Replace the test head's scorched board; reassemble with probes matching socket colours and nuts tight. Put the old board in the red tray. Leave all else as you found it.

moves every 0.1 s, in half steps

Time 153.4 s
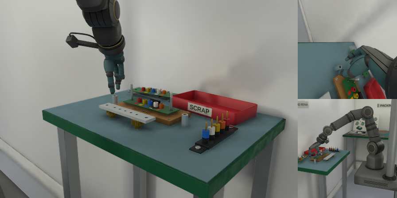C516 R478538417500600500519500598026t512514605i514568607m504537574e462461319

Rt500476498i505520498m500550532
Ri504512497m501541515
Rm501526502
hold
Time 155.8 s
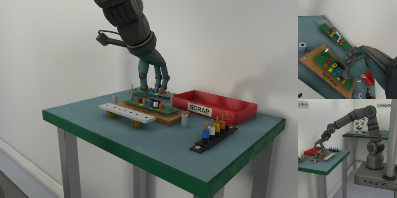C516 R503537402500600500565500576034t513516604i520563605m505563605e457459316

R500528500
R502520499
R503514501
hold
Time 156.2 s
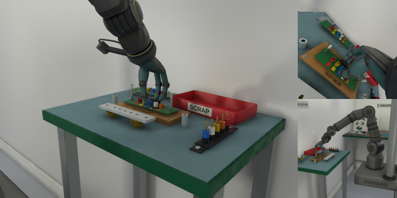C516 R503541402500600500565500576034t513516604i520563605m505563605e459459317

hold
hold
hold
Rt500505500i500496500m500495500
hold
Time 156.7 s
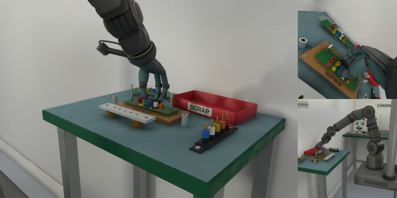C516 R503542402500600500565500576030t513518604i520561605m505561605e459459317

Ri500496500m500495500
Rt500504500i500496500m500495500
Rt500499500i500496500m500499500
Rt500499500i500501500m500499500
Rt500505499i500499500m500498499
Rt501511498i499498499m500496498
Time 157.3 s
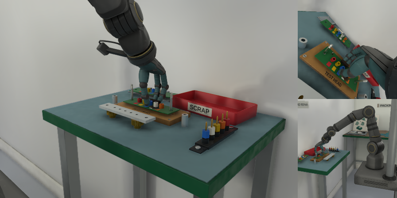C516 R503541402500600500565500576026t513519604i520558605m505558605e459459317

Rt501513497i499495499m500494498
hold
R502494499i500494499
R500486500
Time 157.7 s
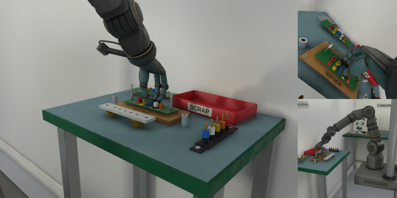C516 R503541402500600500565500576023t513522604i520558605m506557605e459459317

R500474500
R500466500i499495499
R502460499
R502458499
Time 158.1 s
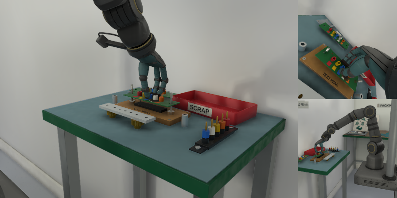C516 R503537402500600500565500576023t513522604i520558605m506557605e457459316

R502458499
R500458500
R502460499
R502464499
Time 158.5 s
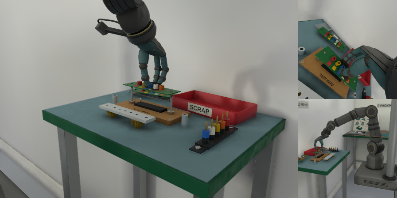C516 R503530402500600500565500576023t513522604i520558605m506557605e454458314

R503472501
R500484500t500507499i500496499m500496499
hold
hold
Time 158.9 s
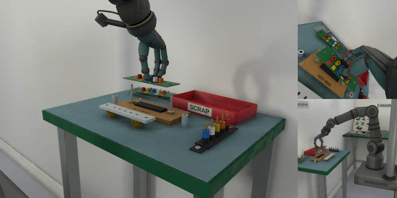C516 R503526402500600500565500576024t513521604i520558605m506557605e452458314

Rt501508498
hold
R504500500
R516500501
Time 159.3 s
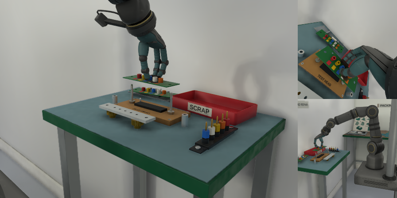C516 R503526402500600500565500576023t513521604i520558605m506557605e452458314

R532500502
R561510501500502500500
R589520503500504500500e572516514
R611530503e590524515
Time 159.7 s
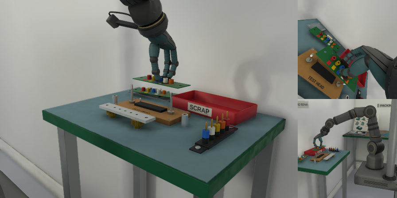C516 R511527403500600500565500576023t513521604i520558605m506557605e459459315

R624534503502506499500
R624536503
R616534505501506497500t501509498
R591528504t501510498i499495499m499495498
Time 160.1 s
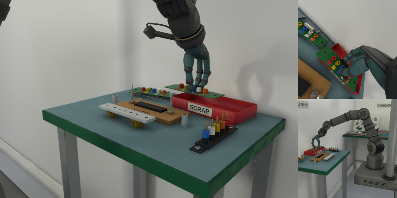C516 R532533403500600501568500574023t513521604i520558605m506557605e475465319

R564518502t501511497
R534508501
R515502499502502499500t501507498i500496499m500497499
hold
